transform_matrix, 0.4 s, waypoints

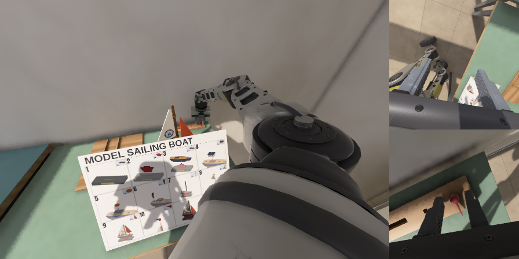R 454 -653 857, 16 -18 -97, -77 -63 -1, 33. L 340 272 1173, 0 0 -100, 84 -55 0, 69. Base. Head -55 39. Camera 89 -70 1351, 44 -64 -63, -82 -57 0
right matrix: 0.612 -0.775 0.156 0.454 -0.753 -0.632 -0.183 -0.653 0.240 -0.005 -0.971 0.857; gripper: 0.033
left matrix: 0.548 0.837 -0.002 0.340 0.837 -0.548 -0.002 0.272 -0.003 -0.001 -1.000 1.173; gripper: 0.069
base: 0.000 0.000 0.000
head: -0.962 0.680

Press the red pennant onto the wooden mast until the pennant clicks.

right matrix: 0.612 -0.775 0.157 0.454 -0.753 -0.632 -0.184 -0.653 0.241 -0.006 -0.970 0.853
left matrix: 0.548 0.837 -0.003 0.340 0.837 -0.548 -0.002 0.272 -0.003 -0.001 -1.000 1.173
head: -0.960 0.680
